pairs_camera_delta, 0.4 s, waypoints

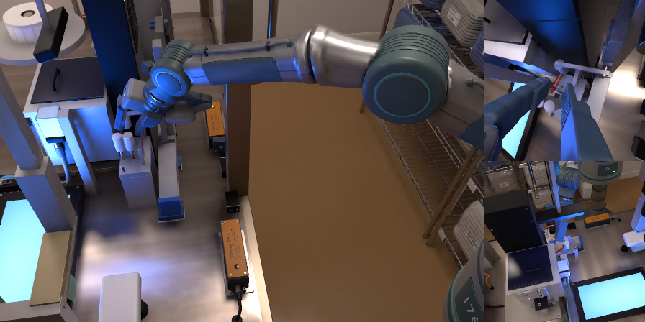R -233 -76 951, -49 35 80, 87 21 44, 26. Camera 848, 0 -68 -73

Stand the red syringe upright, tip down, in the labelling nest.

position x=-1 y=+2 z=+3 rotation rx=-1.7 ry=-1.7 rz=-3.6
